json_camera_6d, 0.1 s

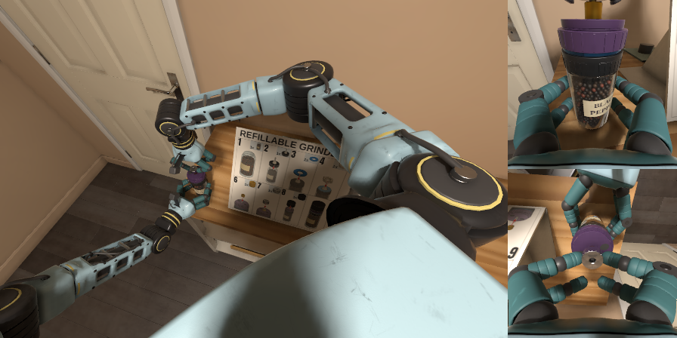R -185 -6 646, 2 51 86, -98 -18 13, 19, tips 19 -17 109, 19 18 109, -19 14 107, -19 -14 107. L -191 60 708, 44 -65 63, 90 37 -24, 49, tips 18 32 131, 19 -33 131, -19 -34 131, -19 33 131. Base. Head -35 57. Camera 1555, 0 -55 -84
{"right": {"position": [-0.185, -0.006, 0.646], "rotation": [-0.222, 0.843, -0.491, -0.975, -0.183, 0.125], "gripper": 0.019, "thumb": [0.019, -0.017, 0.109], "index": [0.019, 0.018, 0.109], "middle": [-0.019, 0.014, 0.107], "ring": [-0.019, -0.014, 0.107]}, "left": {"position": [-0.191, 0.060, 0.708], "rotation": [0.078, -0.666, -0.742, 0.895, 0.374, -0.242], "gripper": 0.049, "thumb": [0.018, 0.032, 0.131], "index": [0.019, -0.033, 0.131], "middle": [-0.019, -0.034, 0.131], "ring": [-0.019, 0.033, 0.131]}, "base": [0.000, 0.000, 0.000], "head": [-0.605, 0.992]}

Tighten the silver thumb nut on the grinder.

{"right": {"position": [-0.185, -0.006, 0.646], "rotation": [-0.255, 0.835, -0.487, -0.967, -0.211, 0.144], "gripper": 0.003, "thumb": [0.019, -0.011, 0.106], "index": [0.019, 0.009, 0.104], "middle": [-0.019, 0.008, 0.104], "ring": [-0.019, -0.008, 0.104]}, "left": {"position": [-0.190, 0.061, 0.710], "rotation": [0.077, -0.666, -0.742, 0.895, 0.375, -0.243], "gripper": 0.034, "thumb": [0.018, 0.000, 0.121], "index": [0.020, 0.017, 0.104], "middle": [-0.018, 0.017, 0.104], "ring": [-0.018, -0.017, 0.103]}, "base": [0.000, 0.000, 0.000], "head": [-0.603, 0.991]}
